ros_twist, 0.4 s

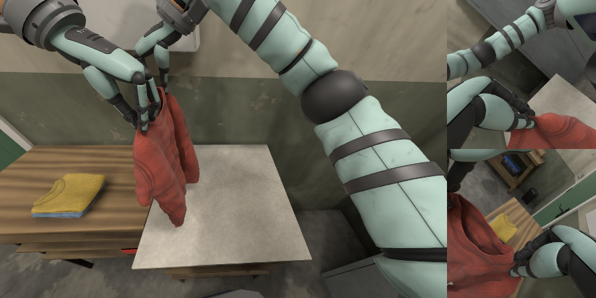R 509 41 383, 0 -3 -100, 15 99 -3, 0, tips 11 36 105, 19 44 106, 4 44 106. L 384 60 382, -1 -3 -100, 15 99 -3, 0, tips 13 -35 106, 19 -44 106, 2 -40 105. Base. Head -12 33. Camera 173 -18 510, 71 -17 -68, -20 -98 4

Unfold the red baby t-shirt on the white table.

right_twist: {linear: {x: 0.001, y: 0.004, z: -0.001}, angular: {x: 0.00, y: 0.00, z: 0.00}}
right_gripper: {position: 0.000}
right_thumb: {thumb_x: 0.000, thumb_y: 0.000, thumb_z: 0.000}
right_index: {index_x: 0.000, index_y: 0.000, index_z: 0.000}
right_middle: {middle_x: 0.000, middle_y: 0.000, middle_z: 0.000}
left_twist: {linear: {x: 0.003, y: 0.004, z: -0.001}, angular: {x: 0.00, y: 0.00, z: 0.00}}
left_gripper: {position: 0.000}
left_thumb: {thumb_x: 0.000, thumb_y: 0.000, thumb_z: 0.000}
left_index: {index_x: 0.000, index_y: 0.000, index_z: 0.000}
left_middle: {middle_x: 0.000, middle_y: 0.000, middle_z: 0.000}
cmd_vel: {linear: {x: 0.000, y: 0.000}, angular: {z: 0.000}}
head: {pan: 0.00, tilt: 0.00}
